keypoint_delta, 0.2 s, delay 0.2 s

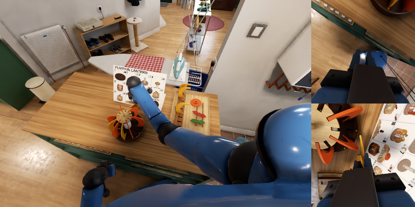R -128 695 547, -6 97 23, -26 -24 93, 10. L -252 792 153, -5 93 37, 99 0 13, 22. Base. Camera 1740, 0 80 60, 100 0 0

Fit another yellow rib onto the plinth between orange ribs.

R449512489522495521503503486 L500500500 B500500500
